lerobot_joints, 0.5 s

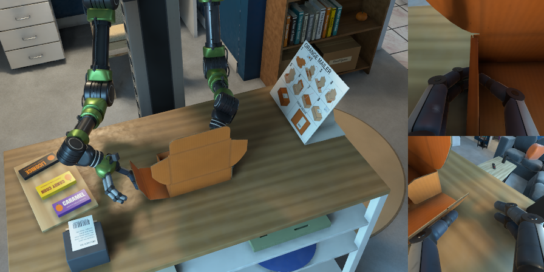R joints 24 33 69 56 -108 10, 728 -310 70, 73 44 -53, 64 -71 29, 66, tips 0 -42 146, 12 40 147, -12 40 147. L joints -13 16 92 31 -65 79, 700 55 22, 71 5 -70, -4 -99 -12, 3, tips 0 10 143, 12 -11 145, -12 -9 144. Torso joints 527. Base. Camera 1705 -360 1241, -68 22 -70, 33 94 -2
{"right_j1.pos": 24.1, "right_j2.pos": 33.2, "right_j3.pos": 68.7, "right_j4.pos": 55.7, "right_j5.pos": -107.9, "right_j6.pos": 10.3, "right_grip.pos": 52, "right_thumb_x.pos": 0.0, "right_thumb_y.pos": -42.1, "right_thumb_z.pos": 145.9, "right_index_x.pos": 11.5, "right_index_y.pos": 40.5, "right_index_z.pos": 146.6, "right_middle_x.pos": -11.5, "right_middle_y.pos": 40.5, "right_middle_z.pos": 146.6, "left_j1.pos": -13.1, "left_j2.pos": 15.6, "left_j3.pos": 92.4, "left_j4.pos": 30.8, "left_j5.pos": -65.1, "left_j6.pos": 79.2, "left_grip.pos": 3, "left_thumb_x.pos": 0.0, "left_thumb_y.pos": 10.4, "left_thumb_z.pos": 143.0, "left_index_x.pos": 11.5, "left_index_y.pos": -11.3, "left_index_z.pos": 144.8, "left_middle_x.pos": -11.5, "left_middle_y.pos": -9.0, "left_middle_z.pos": 143.7, "t1.pos": 526.8, "forward.pos": 0.0, "left.pos": 0.0, "turn_left.pos": 0.0}

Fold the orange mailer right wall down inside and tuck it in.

{"right_j1.pos": 20.9, "right_j2.pos": 24.4, "right_j3.pos": 83.6, "right_j4.pos": 77.1, "right_j5.pos": -92.1, "right_j6.pos": 60.9, "right_grip.pos": 52, "right_thumb_x.pos": 0.0, "right_thumb_y.pos": -42.1, "right_thumb_z.pos": 146.1, "right_index_x.pos": 11.5, "right_index_y.pos": 40.8, "right_index_z.pos": 146.7, "right_middle_x.pos": -11.5, "right_middle_y.pos": 40.8, "right_middle_z.pos": 146.6, "left_j1.pos": -13.5, "left_j2.pos": 14.9, "left_j3.pos": 92.1, "left_j4.pos": 30.3, "left_j5.pos": -63.0, "left_j6.pos": 78.3, "left_grip.pos": 0, "left_thumb_x.pos": 0.0, "left_thumb_y.pos": -11.8, "left_thumb_z.pos": 130.9, "left_index_x.pos": 11.5, "left_index_y.pos": 10.0, "left_index_z.pos": 134.4, "left_middle_x.pos": -11.5, "left_middle_y.pos": 5.6, "left_middle_z.pos": 136.5, "t1.pos": 526.5, "forward.pos": 0.0, "left.pos": 0.0, "turn_left.pos": 0.0}
